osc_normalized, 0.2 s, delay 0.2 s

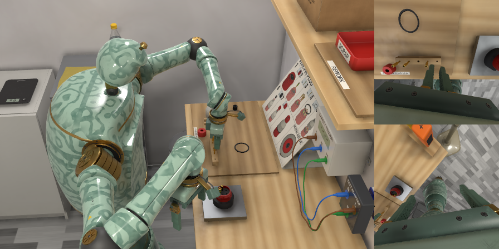R 334 -334 312, 0 0 -100, -50 -87 0, 110. L 411 166 110, 0 0 -100, -12 -99 0, 14. Base. Camera 386 -1090 1216, -6 78 -63, 100 6 -2

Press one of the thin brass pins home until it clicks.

[0.000, 0.000, 0.000, 0.000, 0.000, 0.000, -1.00, 0.022, -0.252, 0.026, 0.005, 0.003, 0.196, 0.75, 0.000, 0.000, 0.000]
